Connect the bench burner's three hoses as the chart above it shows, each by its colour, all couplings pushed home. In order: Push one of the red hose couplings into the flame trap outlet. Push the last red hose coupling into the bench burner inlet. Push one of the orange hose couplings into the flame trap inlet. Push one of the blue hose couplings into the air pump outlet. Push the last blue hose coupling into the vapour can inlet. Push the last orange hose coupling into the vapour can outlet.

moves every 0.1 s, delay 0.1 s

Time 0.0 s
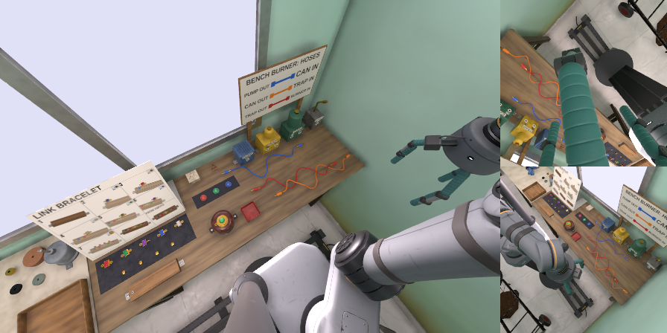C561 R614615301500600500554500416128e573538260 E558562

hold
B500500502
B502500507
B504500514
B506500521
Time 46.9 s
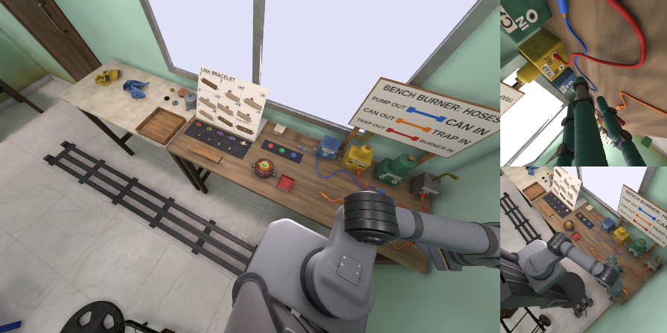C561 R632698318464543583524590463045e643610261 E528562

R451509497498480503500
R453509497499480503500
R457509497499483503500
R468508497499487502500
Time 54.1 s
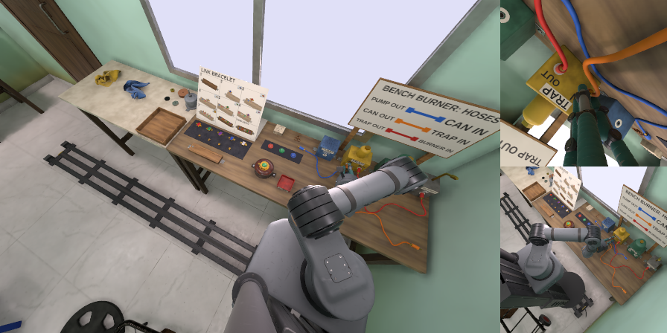C561 R626705361541544579479590461018e606614306 E528562

R507499513
R507499513
hold
R503499507
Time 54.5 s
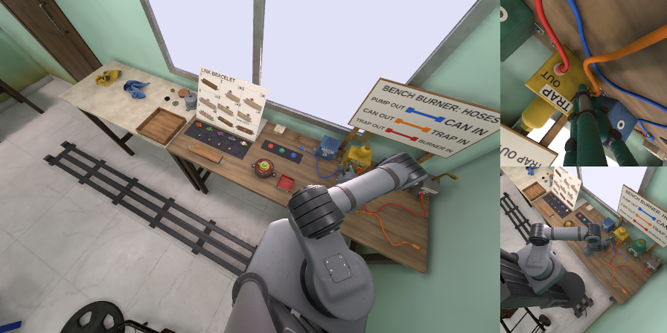C561 R627705362541546579478589460018e606613308 E528562

R502499503
R500499501
R499500498
hold
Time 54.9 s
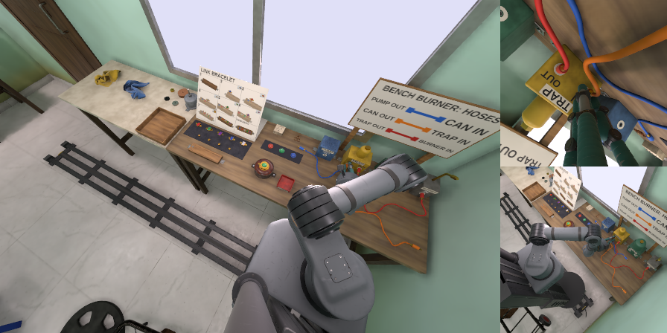C562 R626705361541545579479589461018e606614306 E528562

hold
hold
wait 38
R499499499500500500510
R500499500500500500509
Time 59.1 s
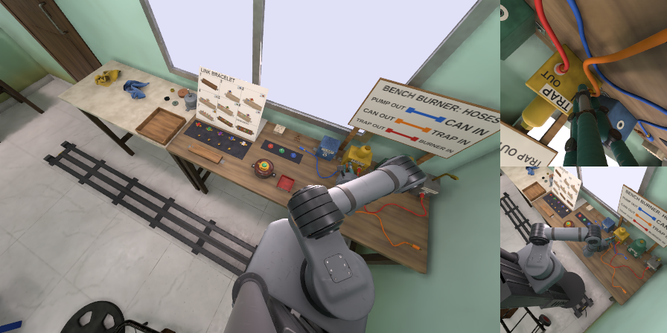C562 R626705361541544580480590461019e606615306 E528562

hold
hold
hold
hold
R498497497
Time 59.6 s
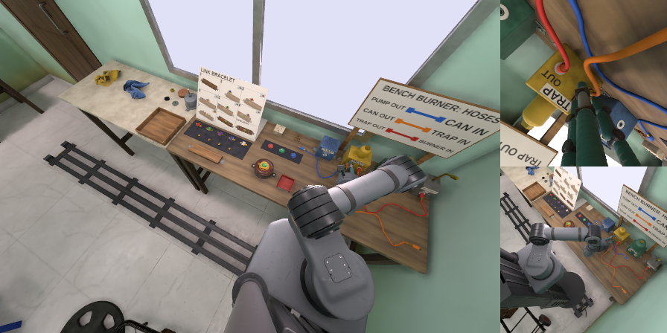C561 R627705361541544580480590461027e606615306 E528562

R496494495500500500518
R491490494499498500500
R486487496499495500500
R478487505498491500500
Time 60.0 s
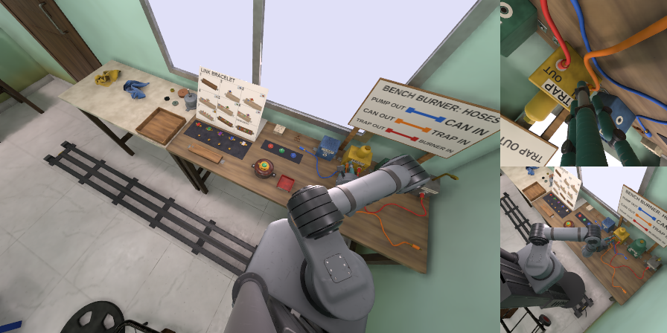C561 R624701359540545580481590460036e607610304 E528562

R472490514497487501500
R466494520497483501500e495484510
R464496522497481500500
R463497522496481500500
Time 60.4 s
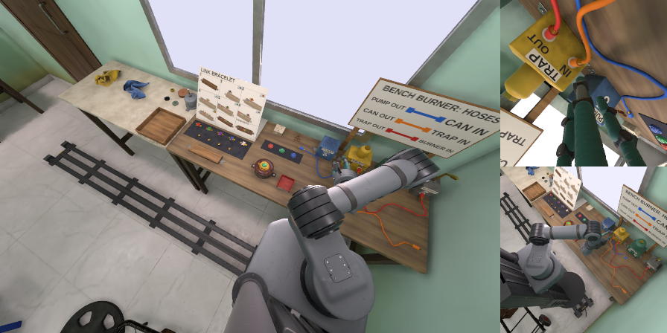C562 R611697365522548585489588453045e605603308 E528562

R464500522496482501500
R464504521496482501500
R465508520496482501500
R466512519496482501500
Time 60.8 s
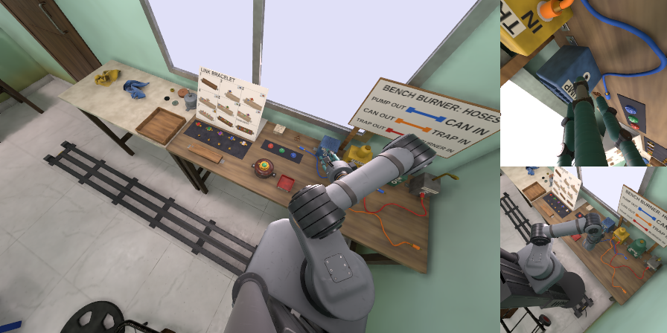C561 R595698375498554584503584447045e602600317 E528562

R468515517497483501500
R476514513497487500500
R485509508498492500500
R492504503
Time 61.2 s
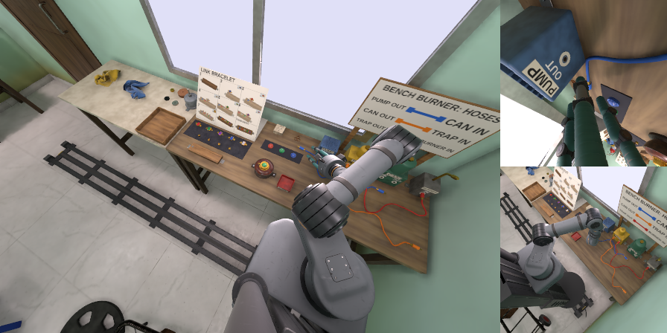C562 R583704381480557579514582444045e599603324 E528562

hold
hold
hold
R498504510500500500479
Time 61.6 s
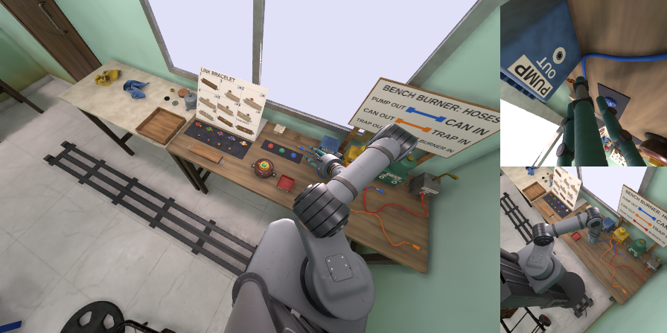C561 R581705382479557579515582445045e599603324 E528562

R496508520500500500475
R494514524500501500500
R495517522
R497514514
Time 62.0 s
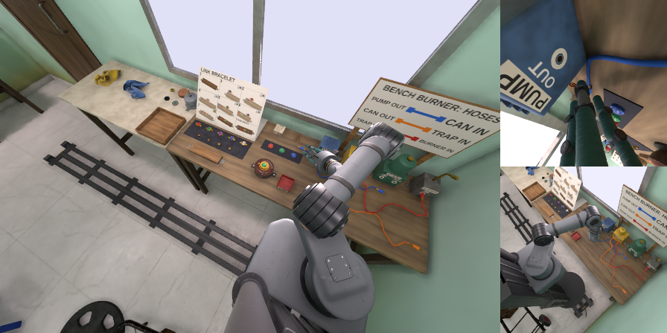C562 R579710391479557579514582444023e593609330 E528562

R500509506
R501505501
R500503500500500500481
R500502500
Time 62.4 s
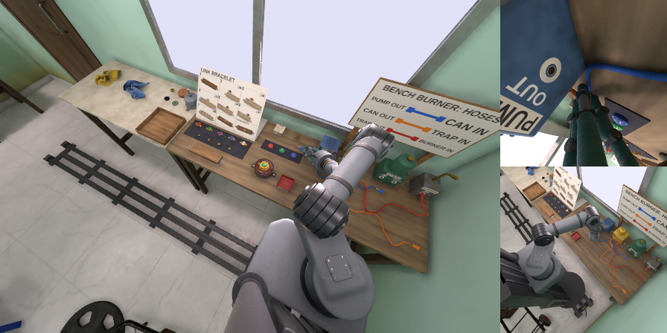C561 R579713393479557579514582445019e593612331 E528562

R500502500
hold
R500501500
hold
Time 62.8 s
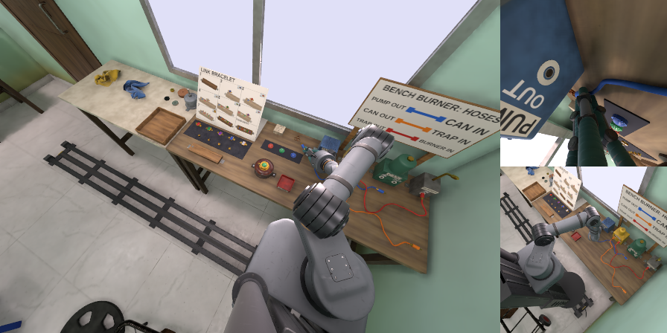C561 R579713393479557579514582445007e593612331 E528562

hold
hold
hold
hold
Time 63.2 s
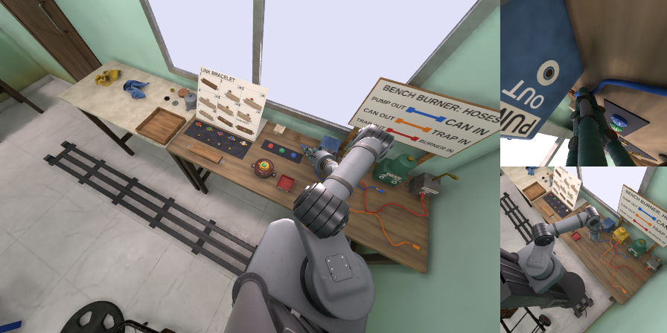C561 R579713393479557579514582444006e593612331 E528562

hold
hold
hold
hold
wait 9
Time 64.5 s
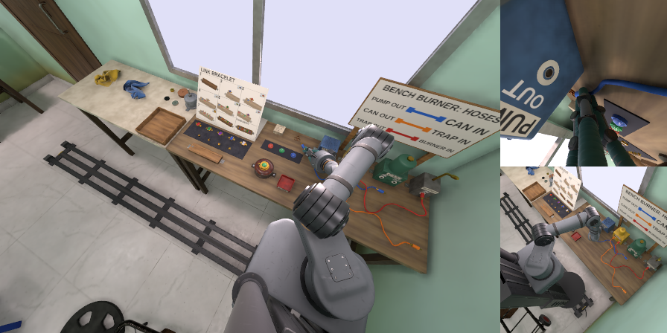C561 R579713393479557579514582444006e593612331 E528562

hold
hold
hold
hold
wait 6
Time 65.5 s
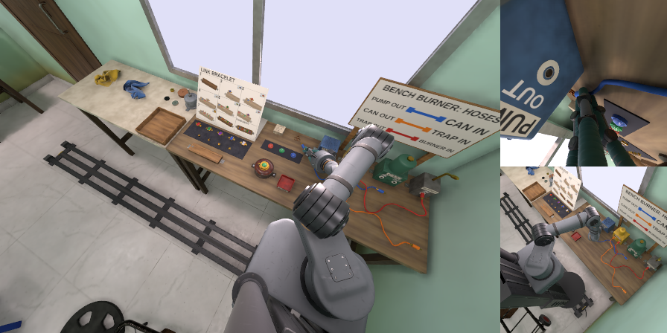C561 R579713393479557579514582444006e593612331 E528562

hold
hold
hold
hold
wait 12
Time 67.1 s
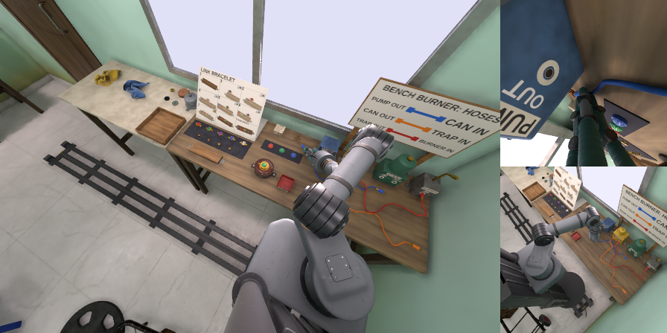C561 R579713393479557579514582444007e593612331 E528562

hold
hold
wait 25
R500495499
R500490497
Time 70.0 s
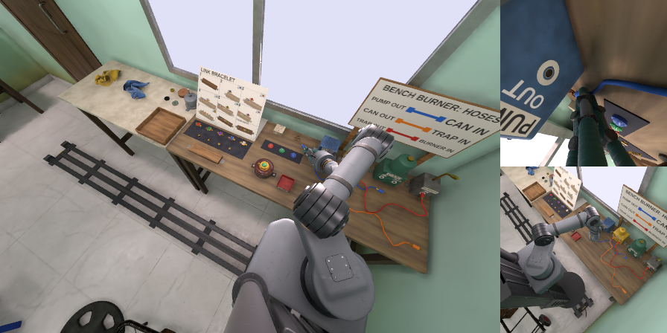C562 R579713392479557579514582444007e593611331 E528562

R502483489500499500500
R505479479500498500500
R510483465500497500500
R511492455500495500500e533493468
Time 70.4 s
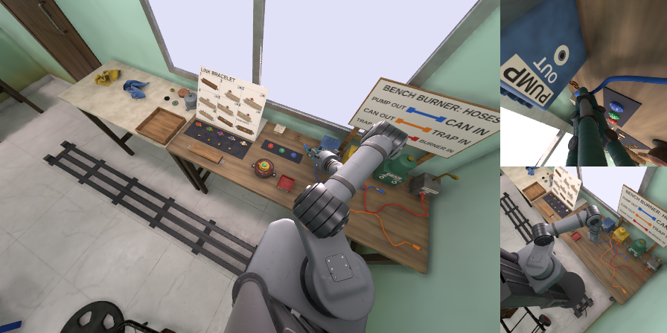C561 R581705383478558578516581444007e599603326 E528562

R511502453501495501500
R510511457500495501500
R508516468500496501500
R505518480
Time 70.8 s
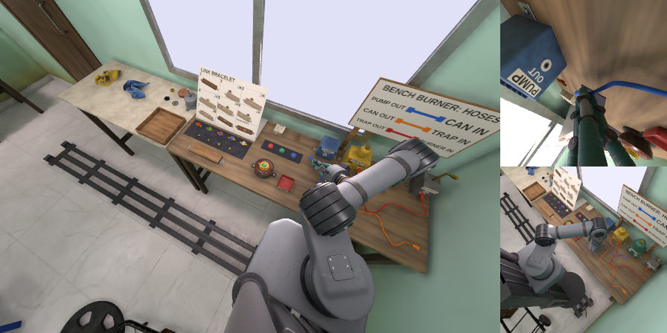C561 R585708366473557578519582446007e613608312 E528562

R502515490499499500500
R500509497499500500522
R500504500
hold
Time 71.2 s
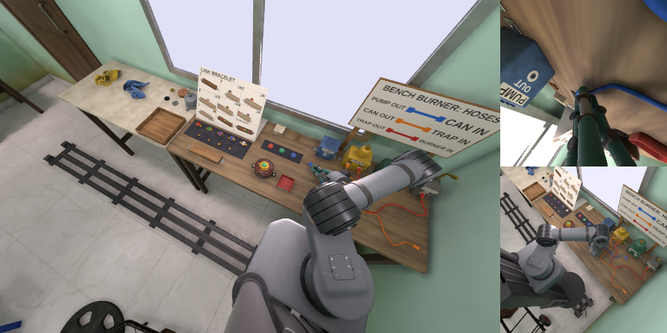C561 R586713363472557577519582446014e616613310 E528562

hold
hold
hold
R500500500
R501497499
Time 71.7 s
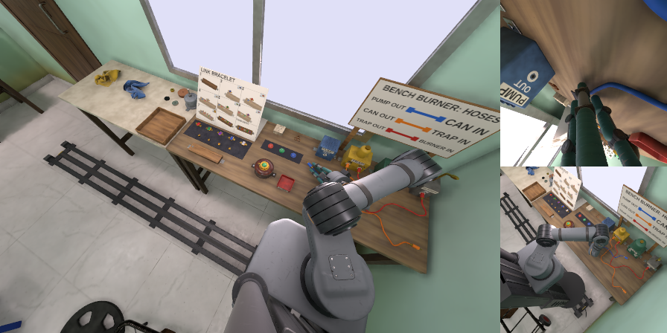C561 R586713363472557577519582446028e615612310 E528562

R501493497500499500516
R503489495501497500500
R505486496503495501500
R506488498505492503500
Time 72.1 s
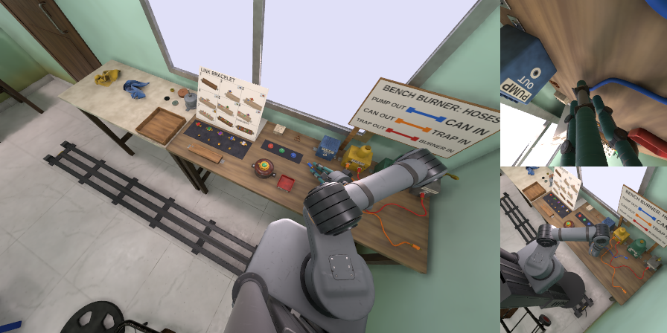C561 R587709362470557577521582447038e619609308 E528562

R507491499507488504500
R508493499507486504500
R507493499507487504500
R505495500506490503500
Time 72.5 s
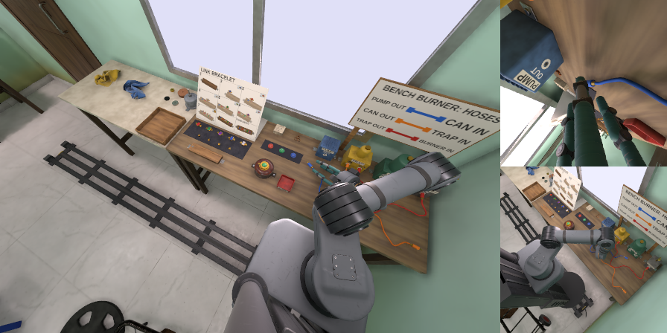C561 R590705361453547575524588459045e626612306 E528562

R503497500504493502500
hold
hold
hold
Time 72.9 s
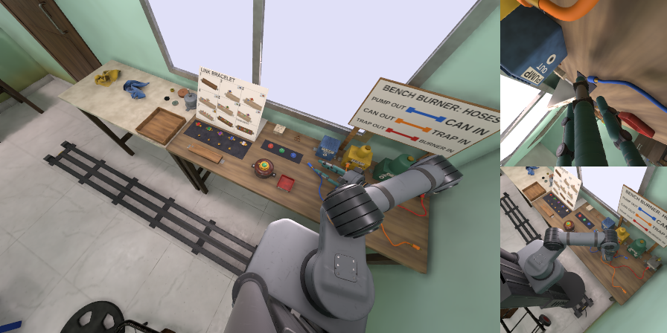C561 R591704361446542573525591466045e628614306 E528562

R493505504500502500487
R486510510500505500484
R481515513500506499500
R483517512500505499500
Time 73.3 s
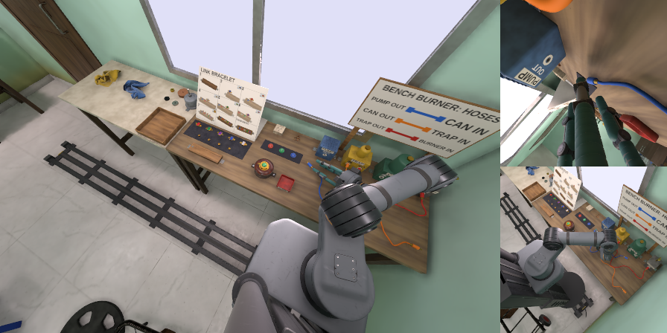C561 R587707364449542575523591465035e624618309 E528562

R490514508500503500500
R497510504
R500506501
R500503500500500500472
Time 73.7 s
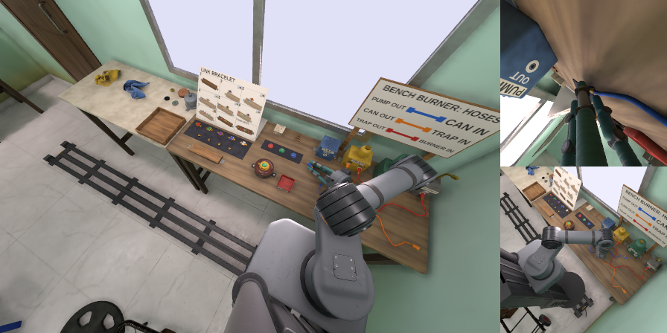C561 R583712367452542577522591464029e621623311 E528562

hold
R500501501e495499498
Re494499498
R499500501
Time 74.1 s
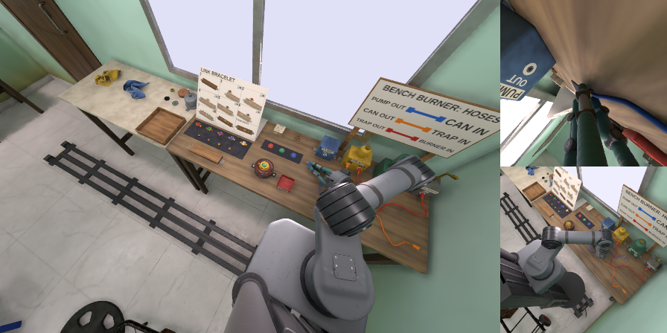C561 R583713367452542577522591464019e620623310 E528562

hold
hold
hold
hold
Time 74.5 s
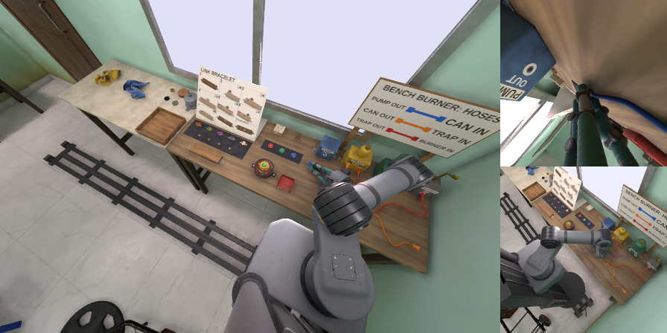C561 R583713367452542577522591464018e620623311 E528562

hold
hold
R500496500
R500492500500501500500
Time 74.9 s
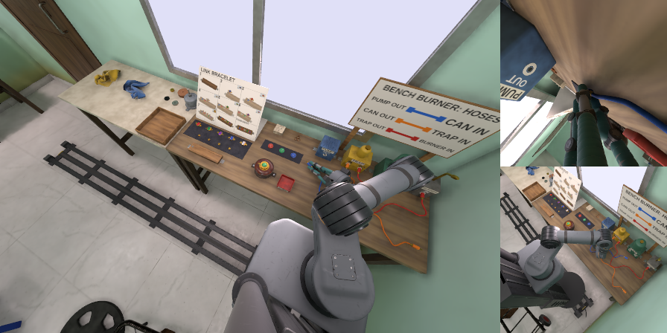C561 R583712367452542577522591464017e620622311 E528562

R502488500500504500500
R503485501500508500500
R504486502500512500500
R505489503500515500500
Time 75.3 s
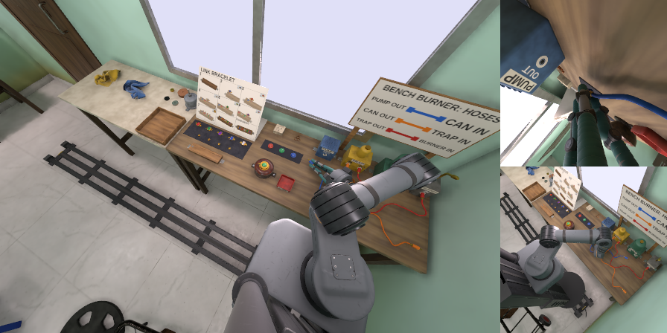C561 R584706368461543582518590461017e619616310 E528562

R506492503501517500500
R507495502501518500500
R507498501500517500500
R507499500500517500500
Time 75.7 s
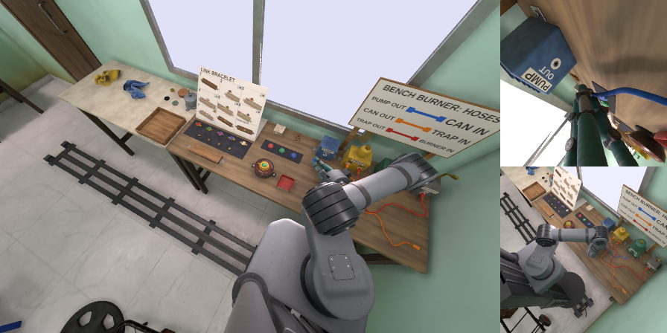C561 R587704369484543589508590458017e613615309 E528562

R507499500500518500500
R507500500500518500500
R506501500500518500500
R507501499500519500500
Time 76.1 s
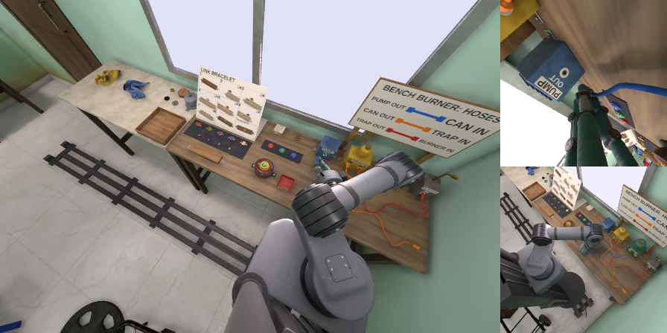C561 R591704368507543590496590457017e604617312 E528562

R507502499500519500500
R506502498501519500500
R506501498501518499500
R506500498500516499500
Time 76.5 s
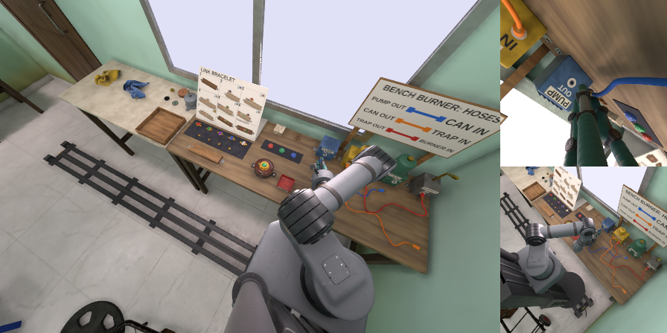C561 R593704367531543585485590460017e588618318 E528562

R505500499500512500500
R503500500500509500500
hold
hold
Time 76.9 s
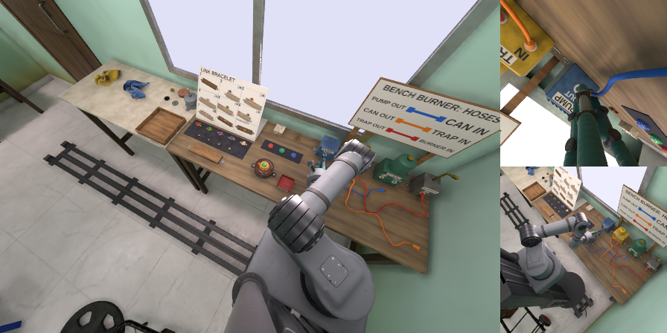C561 R595705367542543580480590462017e578617322 E528562

hold
hold
hold
hold
hold
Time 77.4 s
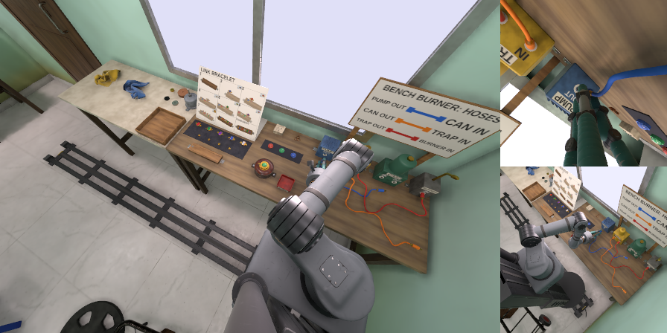C561 R595704367542543580480590462017e578617322 E528562

hold
R502499504500501500500
R503499508499501501500
R503499509498501501500
R504499509498502501500
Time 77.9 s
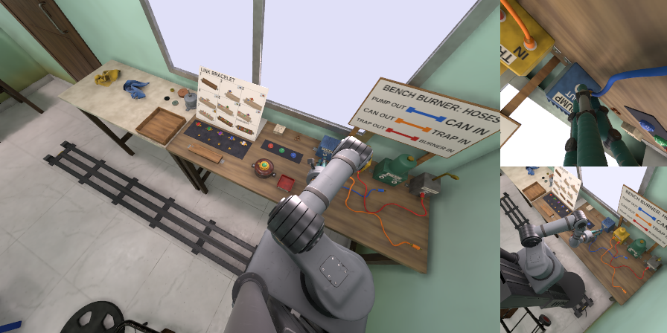C561 R596704370543545579479589461017e576615324 E528562

R504499508
R504500507
R504500507
R504500507
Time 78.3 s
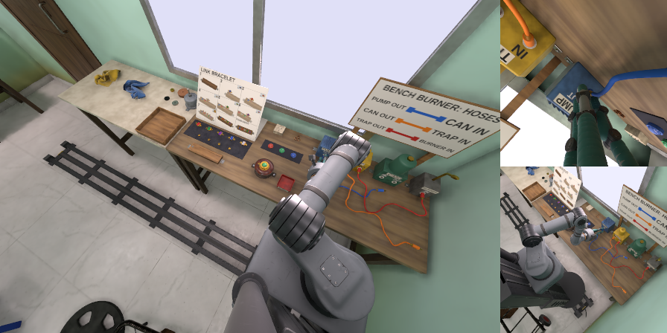C561 R597704373543546578478589460017e575613326 E528562

R505499509
R506499511
R507499511
R507498512
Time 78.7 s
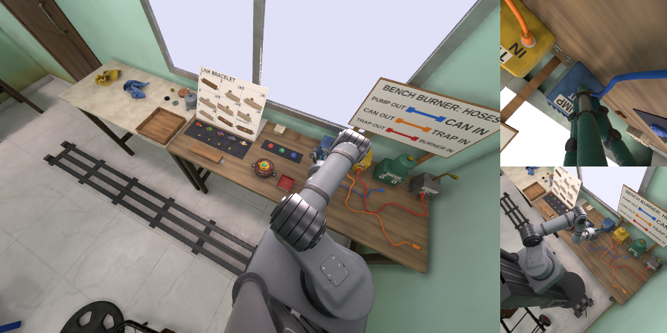C561 R599704375543547577477588459017e575612328 E528562

R507498513
hold
R504498506
R502498503
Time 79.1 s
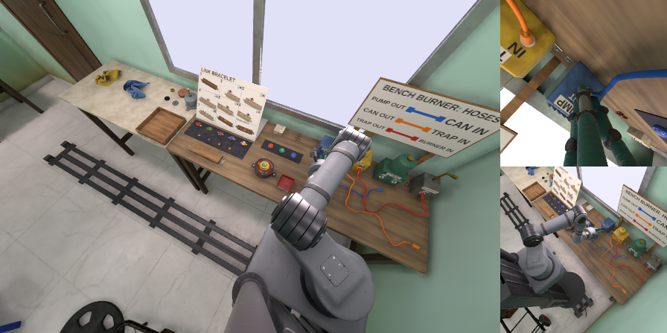C561 R599704376543547577477588459017e575612329 E528562

R501499500
R500499498
R499499497
hold
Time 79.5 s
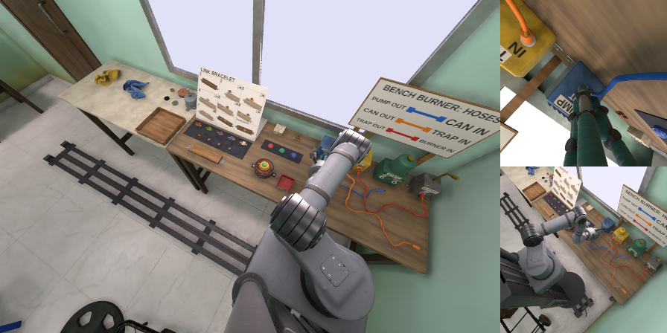C562 R598704375543546578478589460017e575613327 E528562

hold
hold
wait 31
R500499499500500500510
hold
